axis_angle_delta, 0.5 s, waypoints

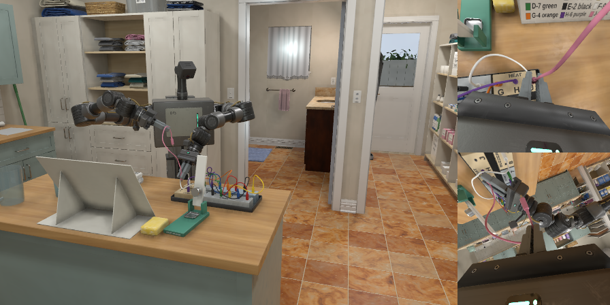R 569 -122 316, 18 87 -47, -92 31 23, 3. L 663 -71 112, 40 -50 -77, -78 -62 0, 10. Base. Camera 2258 -195 631, -95 20 -25, 21 98 0

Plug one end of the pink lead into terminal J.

right position: 0.0 -1.4 -6.2; rotation: -0.58 0.16 0.80 0.1; gripper: 0.3
left position: 0.6 -0.7 -3.4; rotation: 0.35 -0.92 -0.15 0.1; gripper: 0.0
base: 0.0 0.0 0.0
